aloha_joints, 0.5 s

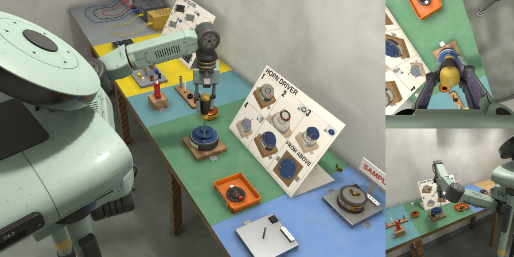R joints -70 114 74 95 65 103 99, 683 146 236, -1 0 -100, -77 64 1, 31. Torso joints 618. Base. Camera -5 -594 924, 51 60 -62, 76 -65 0
[-1.226, 1.983, 1.294, 1.653, 1.126, 1.795, 1.734, 0.26, 0.618, 0.000, 0.000, 0.000]

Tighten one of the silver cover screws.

[-1.233, 2.025, 1.326, 1.647, 1.087, 1.756, 0.561, 0.00, 0.617, 0.000, 0.000, 0.000]
